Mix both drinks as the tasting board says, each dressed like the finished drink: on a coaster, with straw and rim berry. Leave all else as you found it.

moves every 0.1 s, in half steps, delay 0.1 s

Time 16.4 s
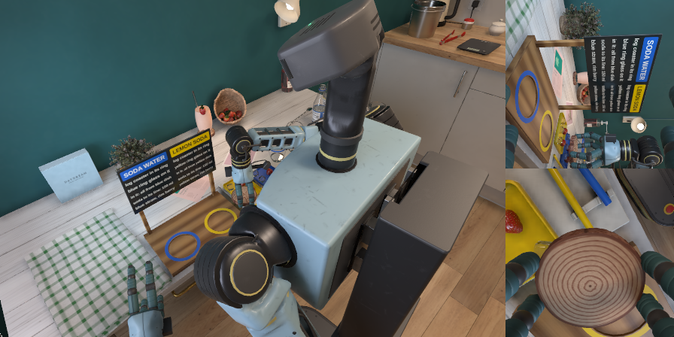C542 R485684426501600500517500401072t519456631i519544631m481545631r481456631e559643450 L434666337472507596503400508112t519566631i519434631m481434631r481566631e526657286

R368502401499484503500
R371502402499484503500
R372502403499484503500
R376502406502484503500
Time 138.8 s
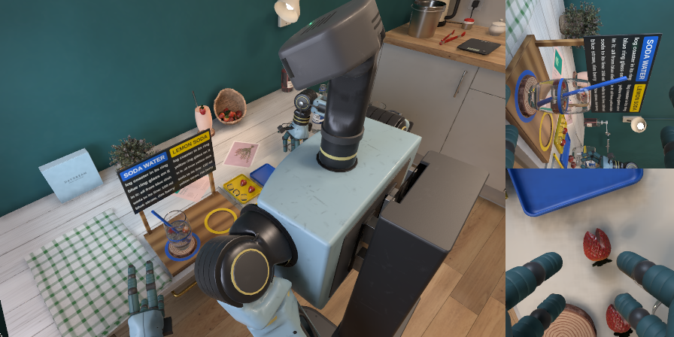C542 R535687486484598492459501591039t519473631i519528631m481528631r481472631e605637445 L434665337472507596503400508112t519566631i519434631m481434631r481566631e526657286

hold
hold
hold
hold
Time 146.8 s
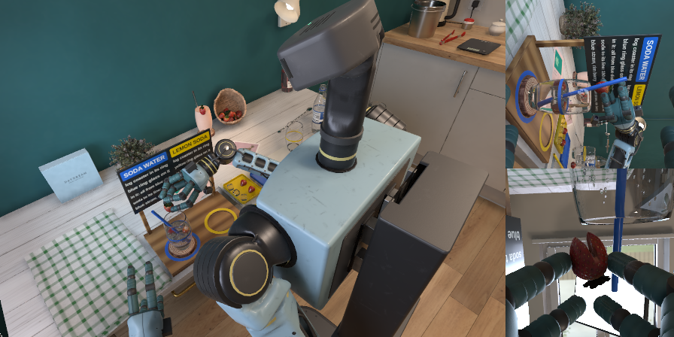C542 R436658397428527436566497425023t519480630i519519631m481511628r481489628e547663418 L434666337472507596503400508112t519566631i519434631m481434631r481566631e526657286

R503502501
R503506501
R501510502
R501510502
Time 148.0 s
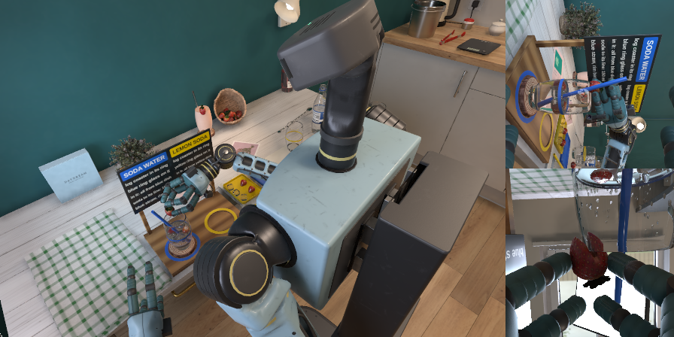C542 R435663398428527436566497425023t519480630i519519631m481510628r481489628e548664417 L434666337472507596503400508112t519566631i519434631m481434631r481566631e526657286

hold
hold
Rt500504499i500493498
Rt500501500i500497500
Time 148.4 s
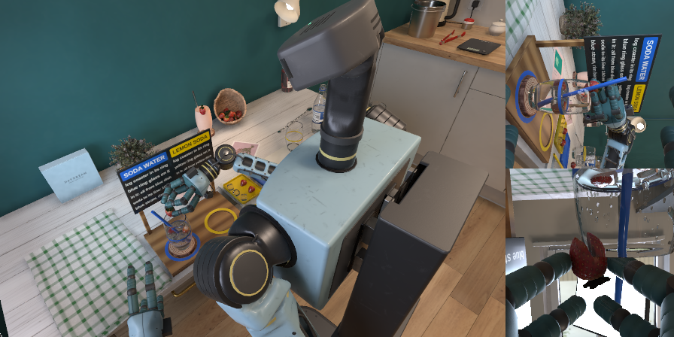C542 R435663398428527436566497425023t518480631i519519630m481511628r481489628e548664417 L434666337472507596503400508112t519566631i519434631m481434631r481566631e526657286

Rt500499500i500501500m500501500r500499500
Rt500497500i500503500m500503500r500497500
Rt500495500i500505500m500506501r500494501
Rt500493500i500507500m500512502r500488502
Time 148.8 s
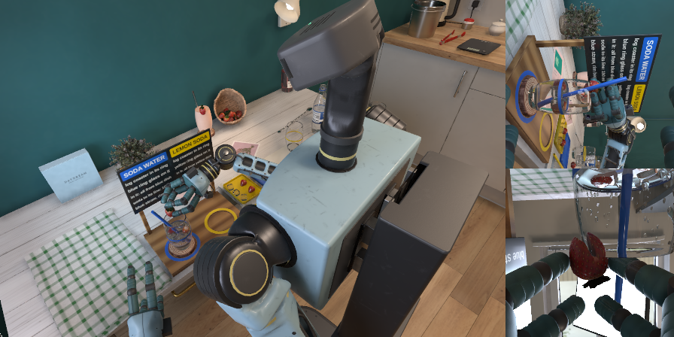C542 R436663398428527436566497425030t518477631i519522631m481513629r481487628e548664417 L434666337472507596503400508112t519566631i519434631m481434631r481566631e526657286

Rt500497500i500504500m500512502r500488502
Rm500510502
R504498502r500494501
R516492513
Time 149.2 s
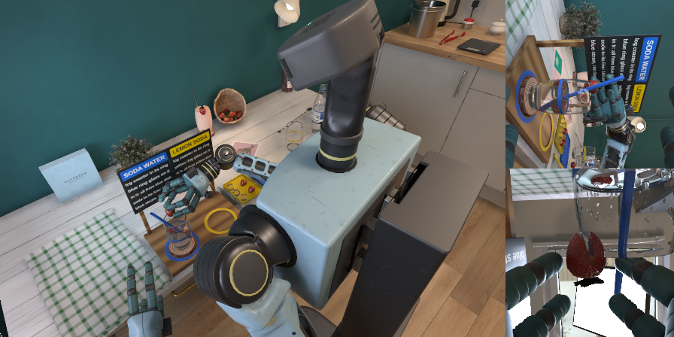C542 R435663398428527436566497425037t518473631i519526631m481524631r481476630e548664417 L434666337472507596503400508112t519566631i519434631m481434631r481566631e526657286

R532486526t500494500i500506500m500508500r500492500e523506506
R557482541t500482500i500518500m500519500r500481500
R575484550502502499500t500472500i500529500m500529500r500471500
R591494556504504488500i500524500
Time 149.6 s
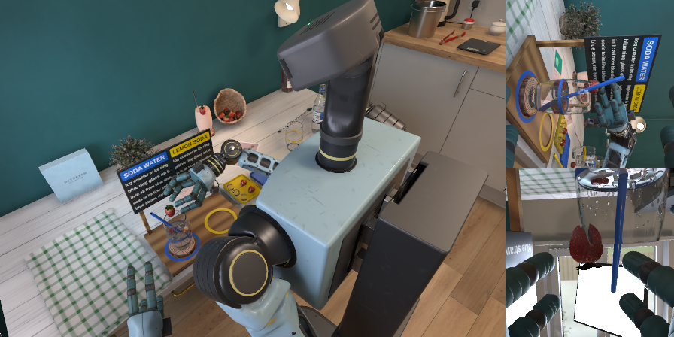C542 R441661403428527436565497424057t518462631i519536631m481536631r481464631e551665418 L434666337472507596503400508112t519566631i519434631m481434631r481566631e526657286

R600504558508508473500
R614514561510510462500e585494539
R626520564511512459500e594490538
R635522568510512457500r500499500e597484536
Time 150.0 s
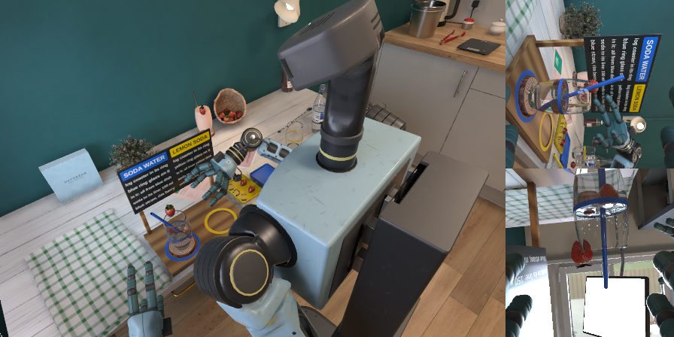C542 R459662413430541442560490421094t518445631i519555631m481555631r481445631e565665424 L434666337472507596503400508112t519566631i519434631m481434631r481566631e526657286

R638524568511512456500e598474537
R635524570511512456500e594466535
R633524572511512456500e590460533
R631524575511512456500e585456529
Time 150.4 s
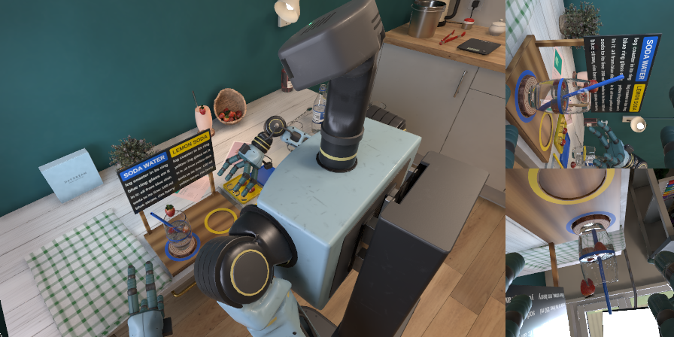C542 R485668427440563452548481415095t518445631i519555631m481555631r481444631e586660431 L434665337472507596503400508112t519566631i519434631m481434631r481566631e526657286

R630524578513512455500e581452527
R628526582514514457500e578450522
R626526586515516458500e574448517
R623526588516520460500e570450511
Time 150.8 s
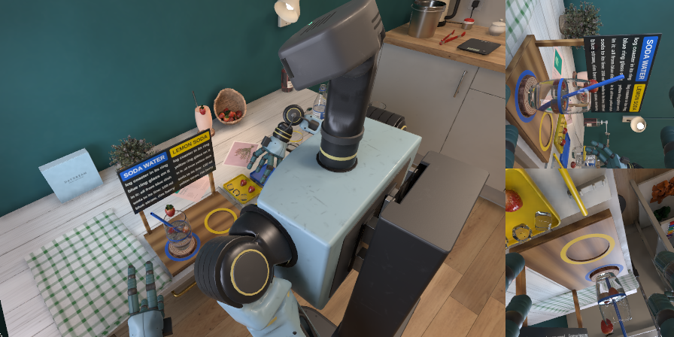C542 R505672440452578460537477410095t518445631i519555631m481555631r481444631e597654434 L434666337472507596503400508112t519566631i519434631m481434631r481566631e526657286

R621526592519522460500e564450505
R617526594520522462500e556454501
R615526598521522464500e548456499
R613526599521522464500e540460502
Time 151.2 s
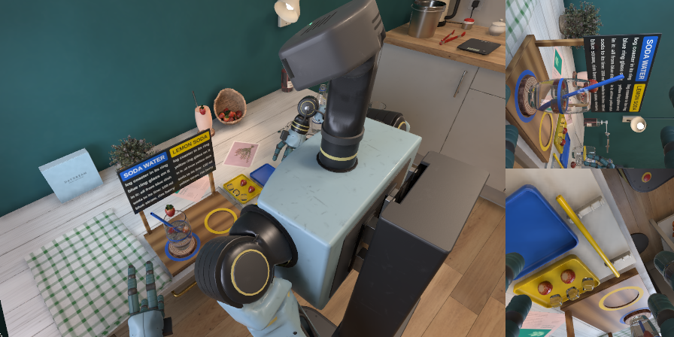C542 R526677456466591475520481404095t518445631i519555631m481555631r481444631e608646435 L434665337472507596503400508112t519566631i519434631m481434631r481566631e526657286

R611526603523522463500e532462505
R611526603523522463500
R608524603521522464500
R598524591520522465500
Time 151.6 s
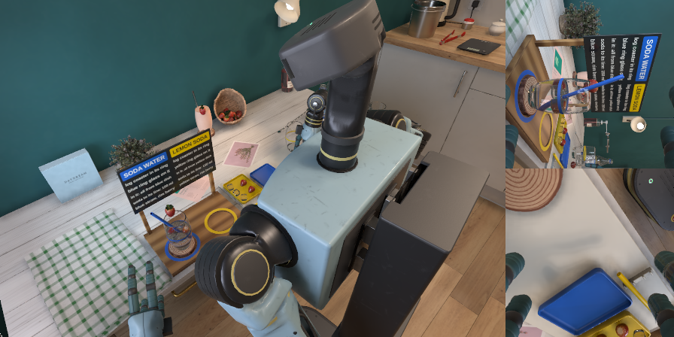C542 R545681474484598489505490401095t518445631i519555631m481555631r481444631e614639435 L434665337472507596503400508112t519566631i519434631m481434631r481566631e526657285

R580522576517520469500
R558528553514514478500
R536532531
R517526515
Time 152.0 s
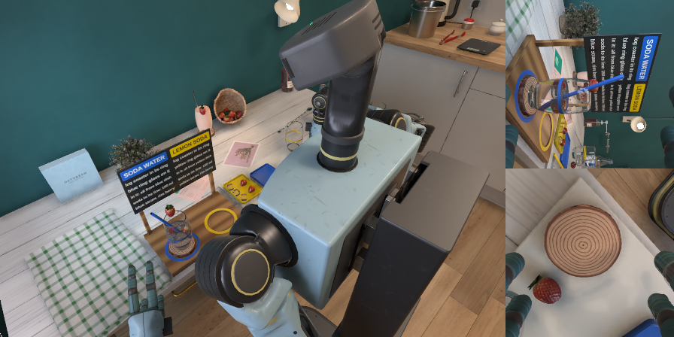C542 R559686487499600499493499400095t518445631i519555631m481555631r481444631e616635436 L434665337472507596503400508112t519566631i519434631m481434631r481566631e526657286

R505514504
hold
hold
hold
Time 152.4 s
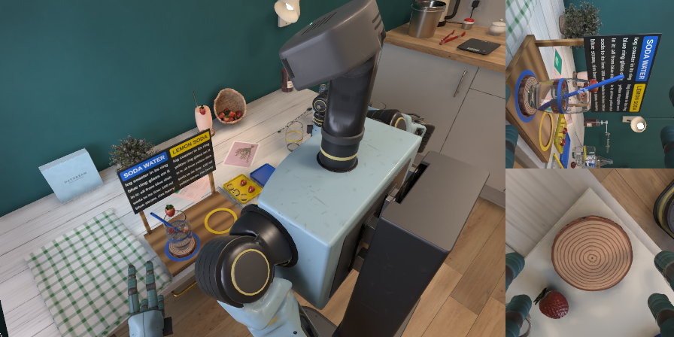C542 R560689488500600500493500400095t518445631i519555631m481555631r481444631e616635436 L434665337472507596503400508112t519566631i519434631m481434631r481566631e526657286

hold
hold
R498498497
hold
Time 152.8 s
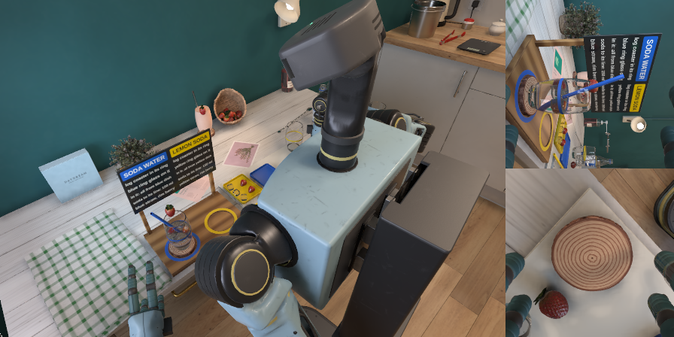C542 R560689488500600500493500400095t518445631i519555631m481555631r481444631e617635436 L434665337472507596503400508112t519566631i519434631m481434631r481566631e526657286

hold
hold
R501518497
R503538498
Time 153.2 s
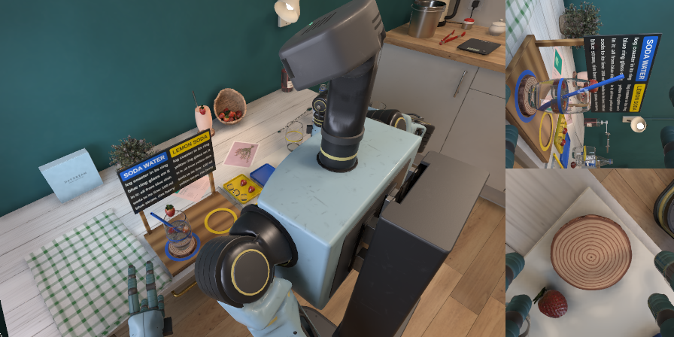C542 R560689488500600500493500400095t518445631i519555631m481555631r481444631e616635436 L434665337472507596503400508112t519566631i519434631m481434631r481566631e526657286

R503550498
R502548496
R501544497
R501538497
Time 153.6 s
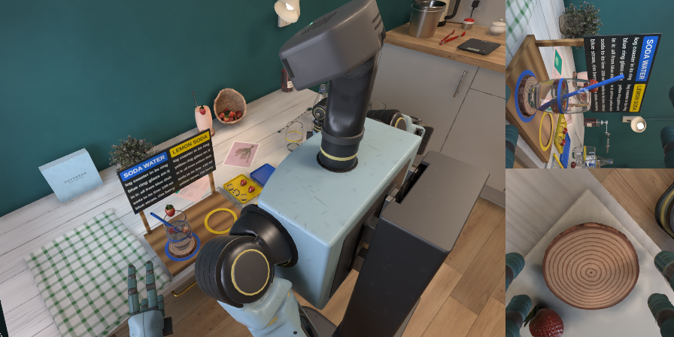C542 R560697487500600500493500400095t518445631i519555631m481555631r481444631e616636435 L434665337472507596503400508112t519566631i519434631m481434631r481566631e526657286

R499524498
hold
hold
Rt500506500i500494500m500494500r500507500
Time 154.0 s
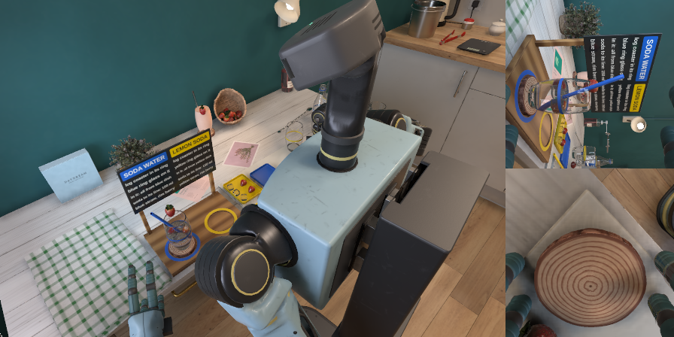C542 R560701487500600500493500400095t518445631i519555631m481555631r481444631e615638435 L434665337472507596503400508112t519566631i519434631m481434631r481566631e526657286

Rt500513500i500488500m500488500r500513500
Rm500488500
Rt500501500i500499500m500499500r500502500
Rt500504500i500494500m500493500r500507500
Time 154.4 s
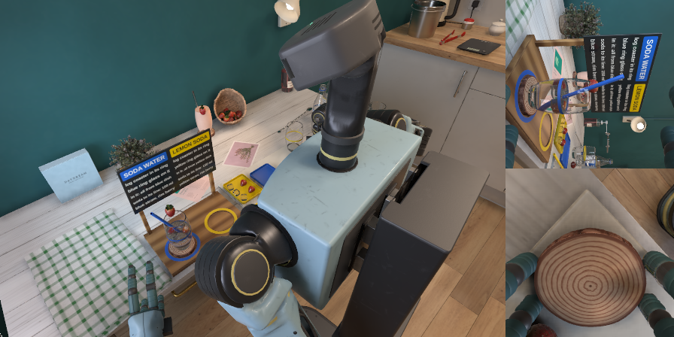C542 R560701487500600500493500400075t518455631i519546631m481546631r481455631e615638435 L434665337472507596503400508112t519566631i519434631m481434631r481566631e526657286

Rt500509500i500487500m500487500r500513500
Rt500513499i500481499m500481499r500519499
hold
Rt500510500m500482499
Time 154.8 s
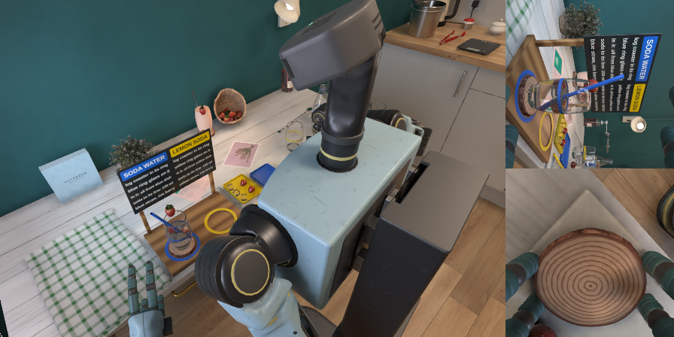C542 R560701487500600500493500400072t519457631i519545631m481545631r481457631e615638435 L434665337472507596503400508112t519566631i519434631m481434631r481566631e526657286

hold
hold
R499476496
R496452491
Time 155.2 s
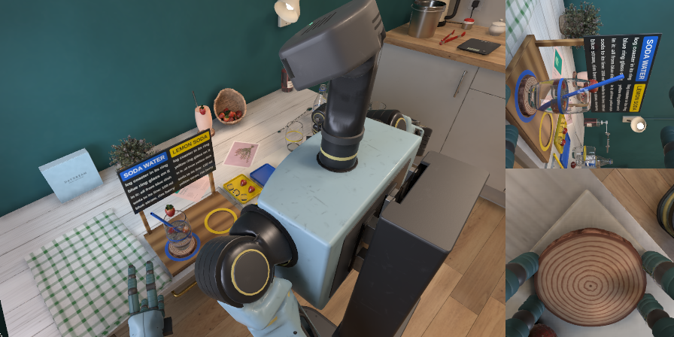C542 R560701487500600500493500400072t519457631i519545631m481545631r481457631e615638435 L434665337472507596503400508112t519566631i519434631m481434631r481566631e526657286

R477436462500496500500
R453436430500490500500e505498497
R429454399499486498500e496508498
R411472379499484498500
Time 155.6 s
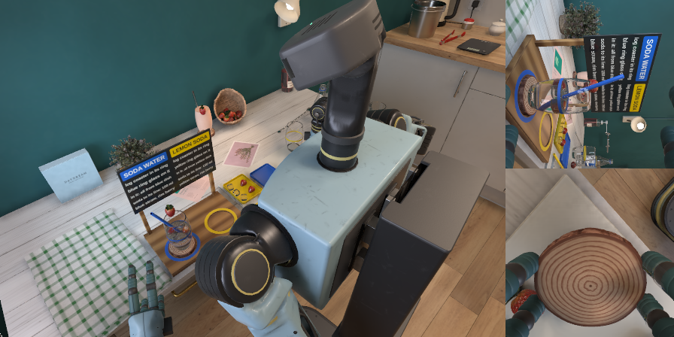C542 R556691480500600501496501400072t519457631i519545631m481545631r481457631e617636435 L434665337472507596503400508112t519566631i519434631m481434631r481566631e526657286

R396488375497484499500
R384492378498482501500e441534528
R372494389497482502500e414548534
R362492400498480501500e391544545
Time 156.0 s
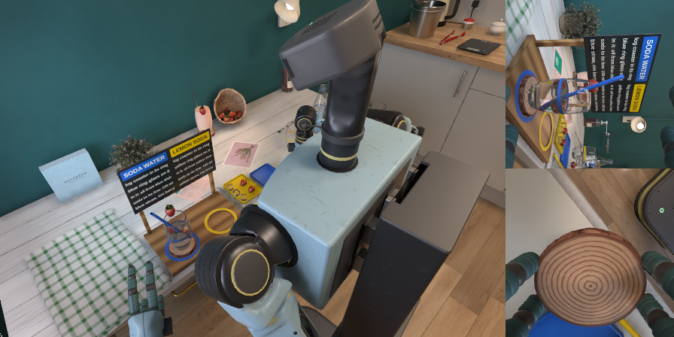C542 R535689457501600501507501400072t519457631i519545631m481545631r481457631e608642439 L434665337472507596503400508112t519566631i519434631m481434631r481566631e526657286

R357492406498482501500e373532552
R354492410499482503500e362516553
R354494410499482503500e354506546
R356494412498482501500e347498534
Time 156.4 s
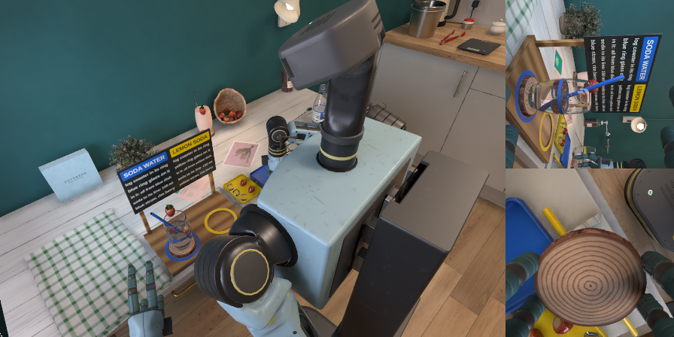C542 R514688444501600501516500401072t519457631i519545631m481545631r481457631e591646445 L434666337472507596503400508112t519566631i519434631m481434631r481566631e526656286

R356492412498482501500e342492520
R356492412498482501500e340482507
R360492414499482503500e346482486
R366494417499482503500
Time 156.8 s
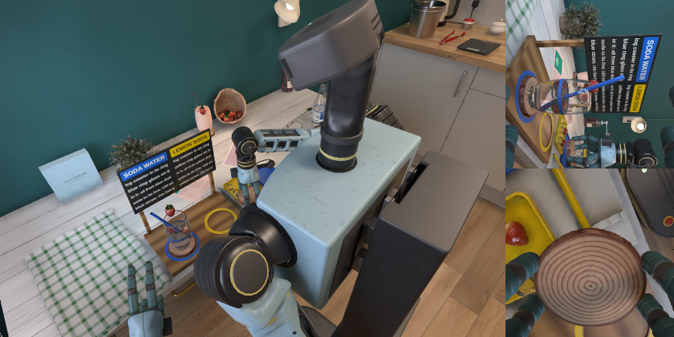C542 R486687427501600500528500404072t519457631i519545631m481545631r481457631e557644449 L434666337472507596503400508112t519566631i519434631m481434631r481566631e526657286

R386504428499484503500
R409516441499488503500
R441532463499492503500
R468540481
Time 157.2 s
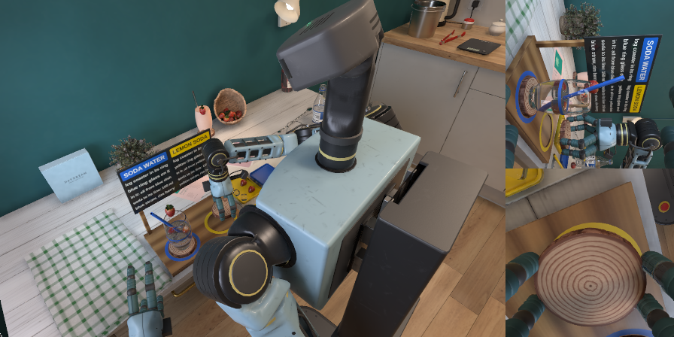C542 R470688417501600500535499406072t519457631i519545631m481545631r481457631e542643443 L434666337472507596503400508112t519566631i519434631m481434631r481566631e526657286

R487532492
R498518497
R502504499501500502500
hold
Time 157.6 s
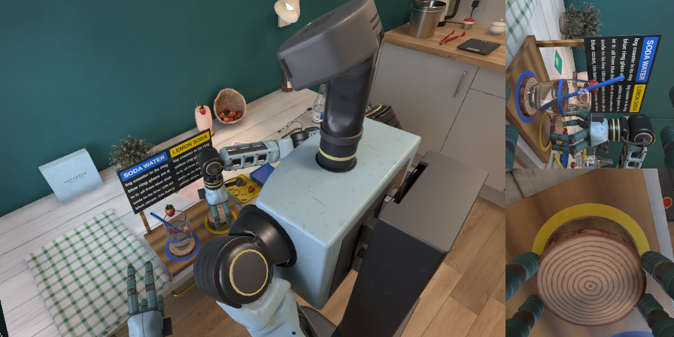C542 R467693416500600499536499407072t519457631i519545631m481545631r481457631e539644440 L434666337472507596503400508112t519566631i519434631m481434631r481566631e526657286

hold
hold
hold
hold
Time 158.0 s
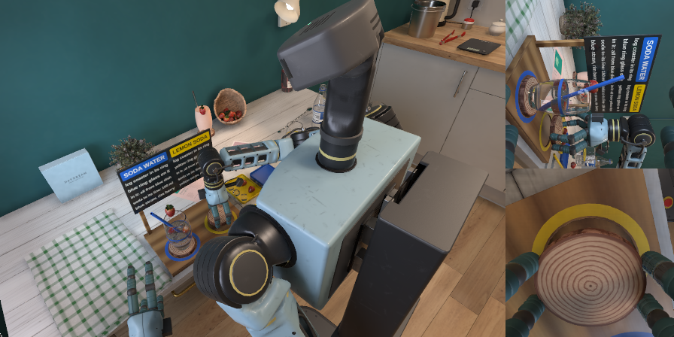C542 R467693416500600500536500407072t519457631i519545631m481545631r481457631e539644440 L434666337472507596503400508112t519566631i519434631m481434631r481566631e526657286

R504500502
hold
hold
hold
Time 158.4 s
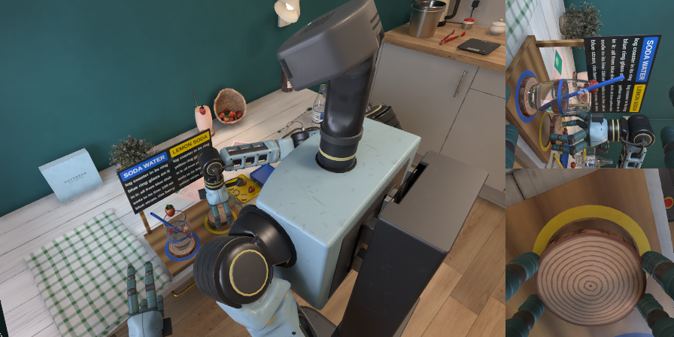C542 R467693416500600500536500407072t519457631i519545631m481545631r481457631e539644440 L434666337472507596503400508112t519566631i519434631m481434631r481566631e526657286

R502510499
R501522497
R501530497
R503526498
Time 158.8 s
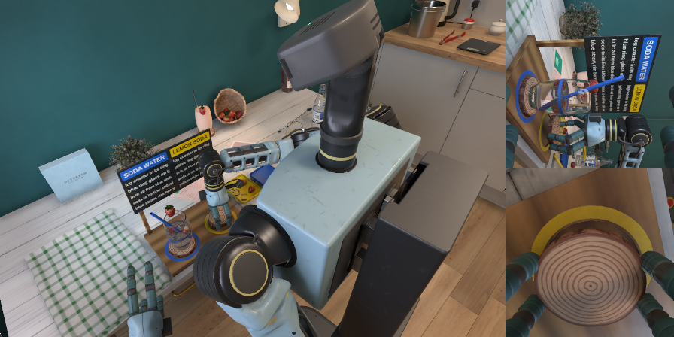C542 R467696416500600500536500407072t519457631i519545631m481545631r481457631e539645440 L434666337472507596503400508112t519566631i519434631m481434631r481566631e526657286

R503516498
hold
hold
hold
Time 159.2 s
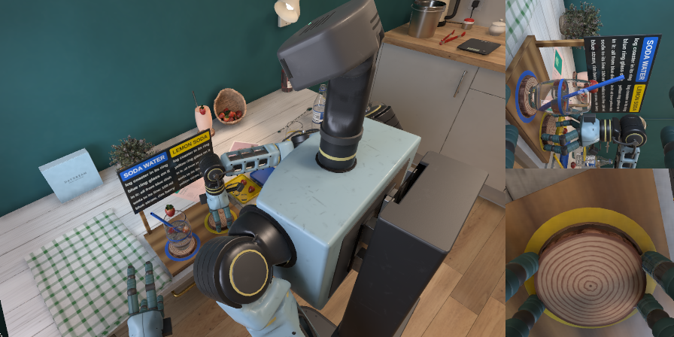C542 R467699416500600500536500407072t519457631i519545631m481545631r481457631e540646439 L434666337472507596503400508112t519566631i519434631m481434631r481566631e526657286

Rt500508500i500487500m500487500r500513500
Rt500503500i500496500m500496500r500504500
Rt500499500i500501500m500501500r500499500
Rt500497500i500503500m500503500r500497500
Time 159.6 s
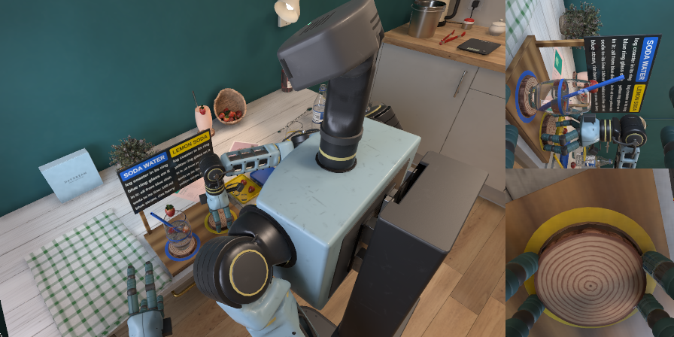C542 R467699416500600500536500407074t519456631i519546631m481546631r481456631e540646439 L434666337472507596503400508112t519566631i519434631m481434631r481566631e526657286

Rt500495500i500505500m500505500r500495500
Rt500489500i500510500m500510500r500489500
Rt500491500i500507500m500507500r500491500
Rt500495500i500504500m500504500r500495500
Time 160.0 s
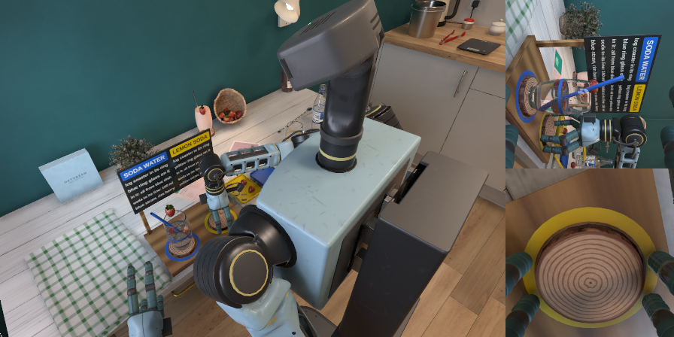C542 R467699416500600500536500407088t519448631i519552631m481552631r481449631e540646439 L434666337472507596503400508112t519566631i519434631m481434631r481566631e526657286

R503496501
R503478501
R505456504t500501500m500499500r500501500
R515430519500502500500t500505501i500494501m500494501r500507501
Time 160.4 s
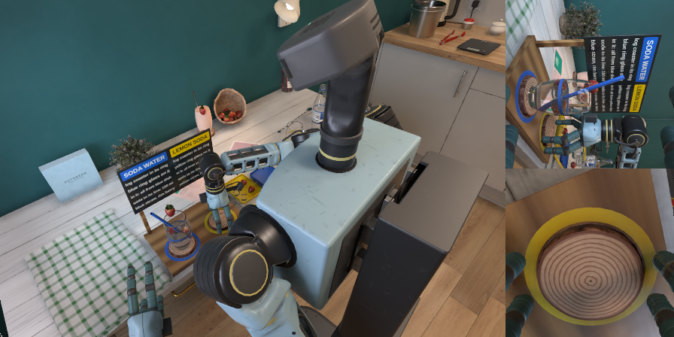C542 R467697416500600500536500407093t519445631i519554631m481554631r481446631e540646439 L434666337472507596503400508112t519566631i519434631m481434631r481566631e526657286

R530416540500504500500t500501500i500500499m500499500r500501500
R552420573500508500500t500505501i500493501m500493501r500507501e549464558
R572434599500512500500t500499499i500501499m500501499r500498499e573458569
R585446614500516500500t500499500
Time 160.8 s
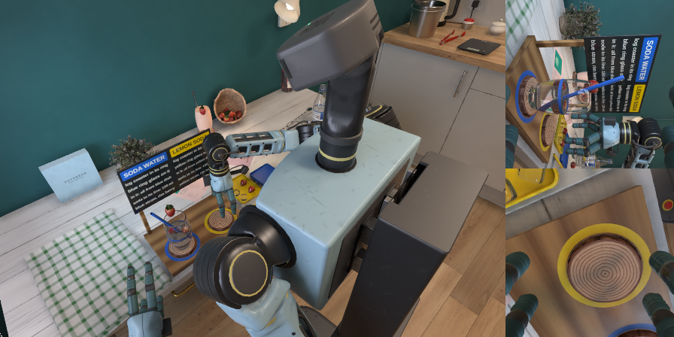C542 R473684424499600500533500406085t519449632i519550632m481550632r481451632e543642445 L434666337472507596503400508112t519566631i519434631m481434631r481566631e526657286

R589452621499516498500
R589454621499516498500
R589456621501516497500m500501500
R590458622502516499500
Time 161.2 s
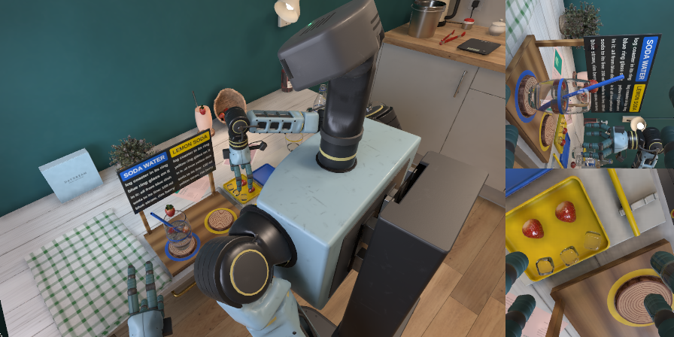C542 R487675444499600499524500403089t519447631i519552631m481552631r481448631e560635456 L434666337472507596503400508112t519566631i519434631m481434631r481566631e526657285

R590462622502516499500
R591466624502516499500
R590470622501516497500
R590474622501516497500
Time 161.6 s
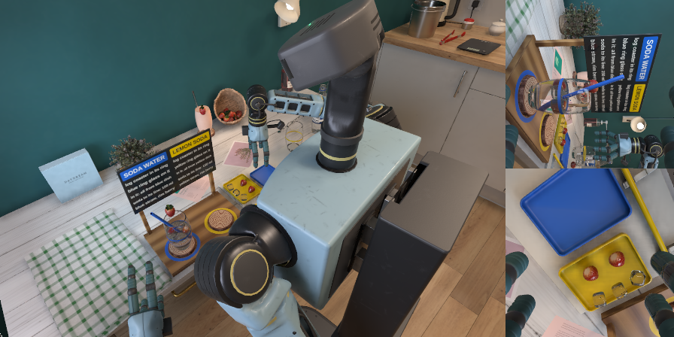C542 R503669466499600500514500401089t519447631i519552631m481553631r481448631e576628460 L434666337472507596503400508112t519566631i519434631m481434631r481566631e526657285

R590476622502514499500
R590480622502514499500
R590484622502516499500
R591486624502516499500
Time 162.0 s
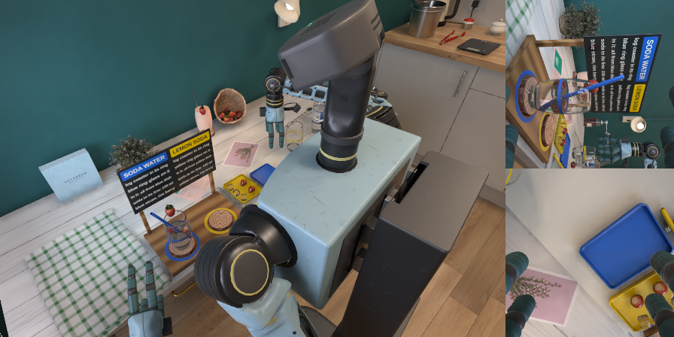C542 R518665487500600499506499400089t519447631i519552631m481553631r481448631e588621460 L434666337472507596503400508112t519566631i519434631m481434631r481566631e526657285

R590488622502516499500
R585488614503514501500
R575494599503514501500
R553508571
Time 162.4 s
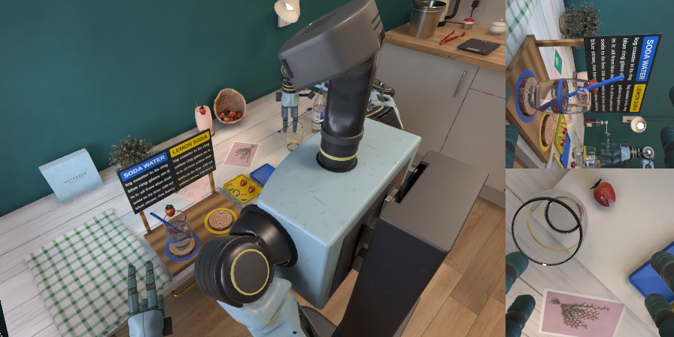C542 R533663508499600499496499400089t519447631i519552631m481553631r481447631e592617460 L434665337472507596503400508112t519566631i519434631m481434631r481566631e526657285

R531520542502506499500
R511520517
hold
R501502497
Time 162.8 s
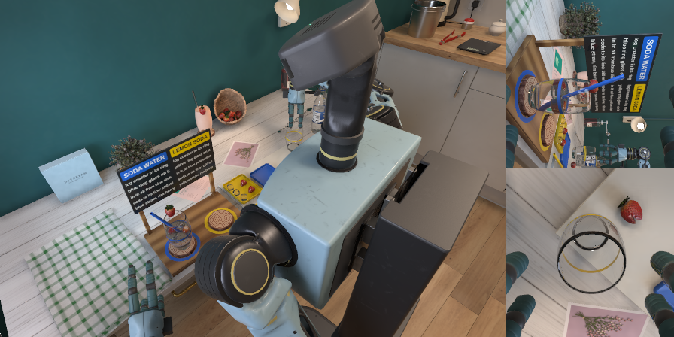C542 R539666516500600499493499400089t519447631i519552631m481553631r481447631e591617460 L434665338472507596503400508112t519566631i519434631m481434631r481566631e526657285

hold
hold
hold
hold
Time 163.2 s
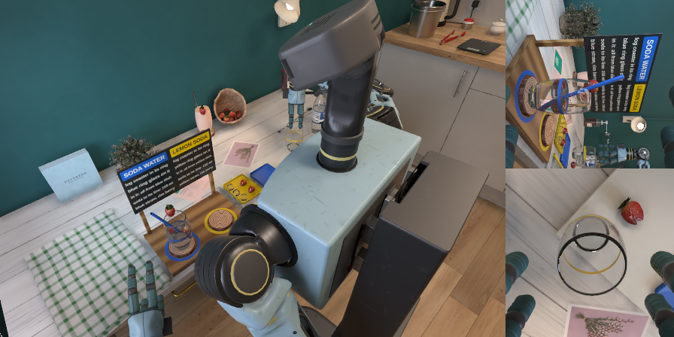C542 R539666516500600500493500400089t519447631i519552631m481553631r481447631e591617460 L434665337472507596503400508112t519566631i519434631m481434631r481566631e526657286

R497498495
hold
hold
hold
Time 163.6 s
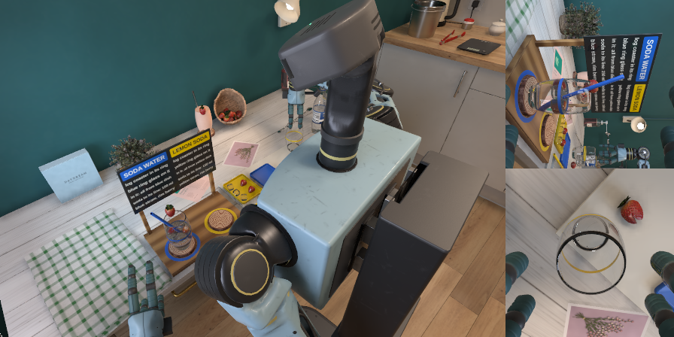C542 R539666516500600500493500400089t519447631i519552631m481553631r481447631e591618460 L434665337472507596503400508112t519566631i519434631m481434631r481566631e526657286

hold
R502514496
R504530495
R505546497
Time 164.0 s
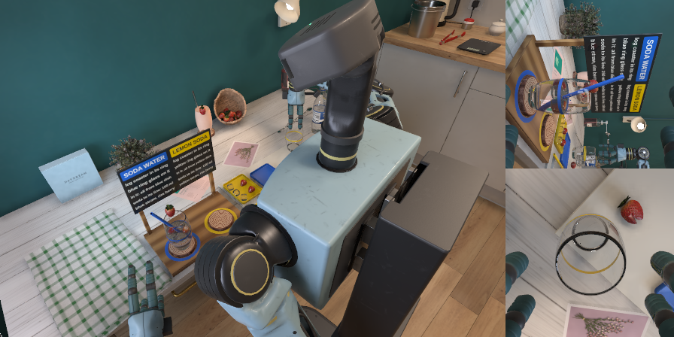C542 R539668516500600500493500400089t519447631i519552631m481553631r481447631e591618460 L434665337472507596503400508112t519566631i519434631m481434631r481566631e526657286

R503552498
R501554497
R501552497
R502546496
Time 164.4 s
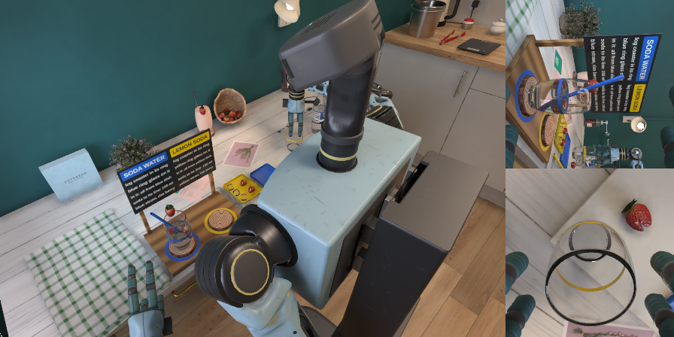C542 R539677515500600500493500400089t519447631i519552631m481553631r481447631e591620459 L434665337472507596503400508112t519566631i519434631m481434631r481566631e526657285

R501538497
R501524497
hold
hold
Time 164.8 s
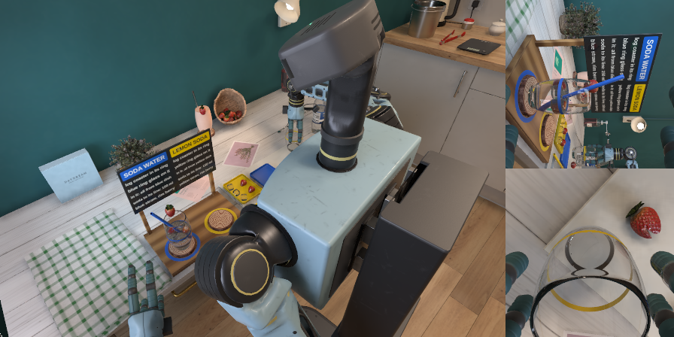C542 R539683515500600500493500400089t519447631i519552631m481553631r481447631e590622459 L434665337472507596503400508112t519566631i519434631m481434631r481566631e526657285

Rt500505499i500493500m500494500r500507500
Rt500511499i500487500m500488500r500513500
Rt500511500i500487500m500488500r500513500
Rt500513500i500487500m500488500r500513500
